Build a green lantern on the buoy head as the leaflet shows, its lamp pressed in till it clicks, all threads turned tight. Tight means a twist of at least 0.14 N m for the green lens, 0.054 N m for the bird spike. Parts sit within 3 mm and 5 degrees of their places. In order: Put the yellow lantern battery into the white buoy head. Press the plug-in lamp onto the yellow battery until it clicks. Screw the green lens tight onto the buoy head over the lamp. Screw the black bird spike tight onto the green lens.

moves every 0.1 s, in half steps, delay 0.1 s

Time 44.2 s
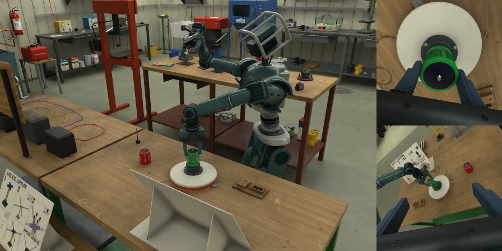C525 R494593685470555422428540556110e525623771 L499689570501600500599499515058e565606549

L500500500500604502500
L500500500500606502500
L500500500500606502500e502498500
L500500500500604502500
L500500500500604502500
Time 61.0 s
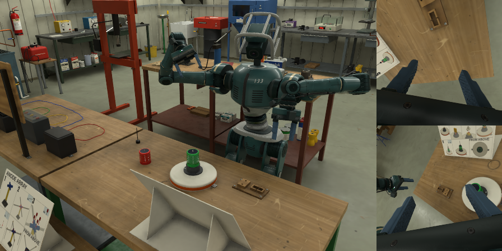C525 R497599605529559425409541497083e463625688 L593656541487595470594521525072e675605567

R435574546524520499500
R433574548524520499500
R433574550526520500500
R431576550528520500500
R433576550528522498500
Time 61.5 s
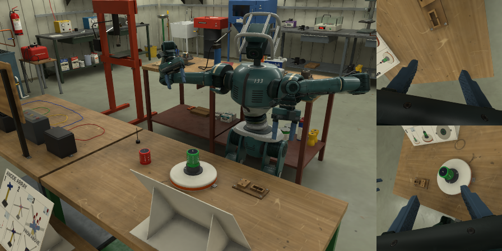C525 R479619618517575436411540523072e463631704 L593656541487595470594521525072e675605567

R433576550528524498500
R433574550530524500500
R435572550530522498500
R437570548530524498500
R441566546528524500500
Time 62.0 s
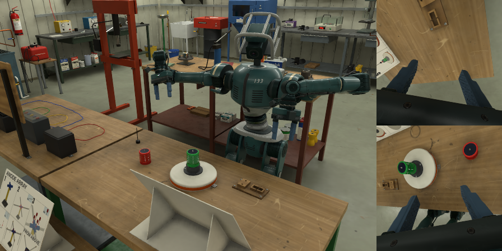C525 R460640632507590456420531551072e465634716 L593656541487595470594521525072e675605567

R445564545528524500500
R445562543530524498500
R447560543530522498500
R450556541528522500500
R454552541528524500500
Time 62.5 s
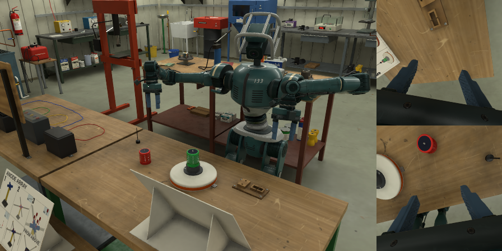C525 R445657644501598481435515574072e466635718 L593656541487595470594521525072e675605567

R454552539528522498500
R450558539520516499500
R444566539512510501500
R443570544506504502500
R442570542
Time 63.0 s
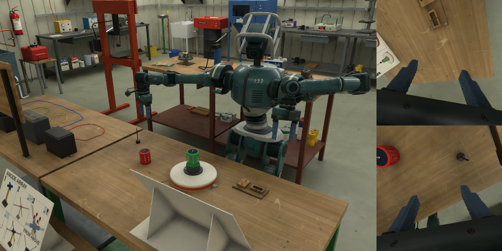C525 R431673655500600500447500585072e466638718 L593656541487594470594521525072e675605567

R446564537
R452558533
R462550526
R471542520
R481530513
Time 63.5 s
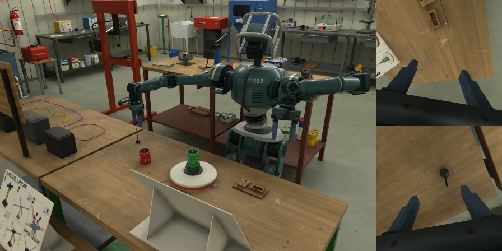C525 R418689665500600500447500585072e467641721 L593656541487594470594521525072e675605567

R489522509
R494512502
R498504500
hold
hold
R502522504500500500460
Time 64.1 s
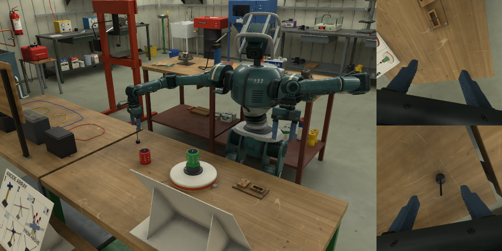C525 R416694666500600500447500585072e467642721 L593656541487595470594521525072e675605567

R502546508500500500460
R502558506500500500460
R500558502500500500462
R500552498
R500542498
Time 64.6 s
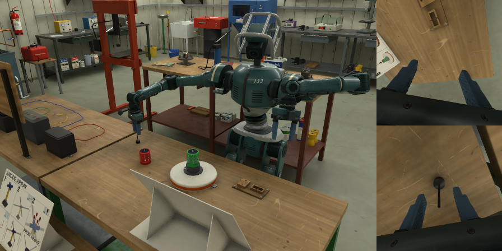C525 R416705668500600501447499585043e468645721 L593656541487595470594521525072e675605567

R500530500
R500522502
hold
hold
hold
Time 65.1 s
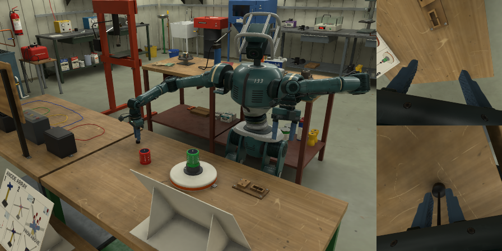C525 R416713668500600501447499585023e468647720 L593656541487595470594521525072e675605567

hold
R500500500500500500478
hold
hold
hold
hold
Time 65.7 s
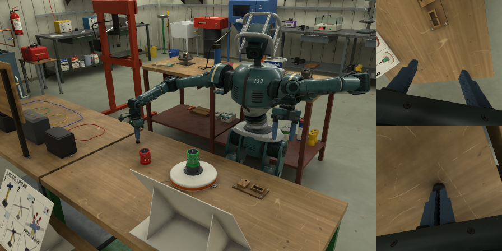C525 R416713668500600501447499585004e468647720 L593656541487595470594521525072e675605567

hold
R502498498
R509482489500492500500
R519464477500486500500
R536456460500486500500e496484496
R549458443500484500500
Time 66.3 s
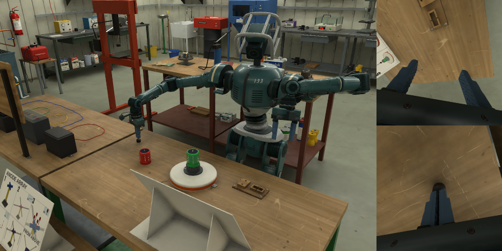C525 R418709665500600500442499582003e468646721 L593656541487595470594521525072e675605567

R552462439500470498500
R550468441500454498500
R550470441500442500500
R552470441500434500500
R556470436500432500500
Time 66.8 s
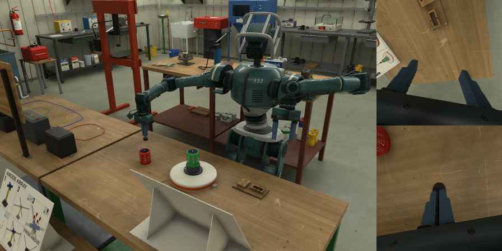C525 R432699649500600500418499557003e466645715 L593656541487595470594521525072e675605567

R560468430500432500500
R562468428500436500500
R563466424500436498500
R563468424500438498500
R564468426500442500500
